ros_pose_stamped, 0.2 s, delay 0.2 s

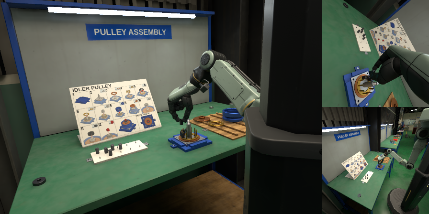R 374 341 116, 25 4 -97, 5 100 5, 1, tips 20 42 148, 22 70 150, 8 54 76, -13 52 68. Base. Camera -360 150 352, 91 34 -23, 33 -94 -7
pose: {position: {x: 0.3744, y: 0.3409, z: 0.1165}, orientation: {x: 0.026, y: 0.992, z: 0.023, w: 0.123}}
gripper: {position: 0.0009}
thumb: {thumb_x: 0.0199, thumb_y: 0.0418, thumb_z: 0.1483}
index: {index_x: 0.0219, index_y: 0.0696, index_z: 0.1498}
middle: {middle_x: 0.0084, middle_y: 0.0540, middle_z: 0.0757}
ring: {ring_x: -0.0134, ring_y: 0.0520, ring_z: 0.0675}
base: {forward: 0.0000, left: 0.0000, turn_left: 0.000}

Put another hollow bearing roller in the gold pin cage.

pose: {position: {x: 0.3828, y: 0.3232, z: 0.0868}, orientation: {x: -0.001, y: 0.992, z: 0.022, w: 0.124}}
gripper: {position: 0.0000}
thumb: {thumb_x: 0.0207, thumb_y: 0.0512, thumb_z: 0.1454}
index: {index_x: 0.0233, index_y: 0.0602, index_z: 0.1467}
middle: {middle_x: 0.0083, middle_y: 0.0540, middle_z: 0.0759}
ring: {ring_x: -0.0134, ring_y: 0.0521, ring_z: 0.0676}
